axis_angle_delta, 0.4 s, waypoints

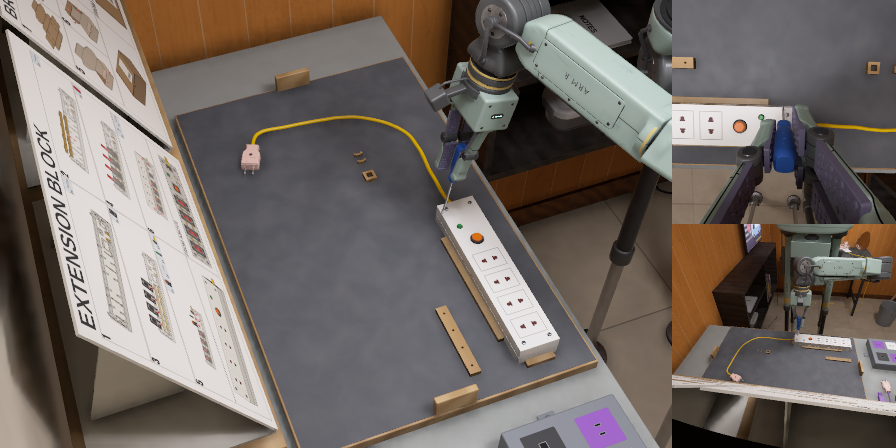R 565 5 152, 23 2 -97, 8 -100 0, 14. Base. Camera 972 860 1124, -17 -63 -76, -96 28 -2

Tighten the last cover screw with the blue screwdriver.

position: 0.4 0.1 -0.3; rotation: -0.01 0.00 -1.00 57.3; gripper: 0.5
base: 0.0 0.0 0.0
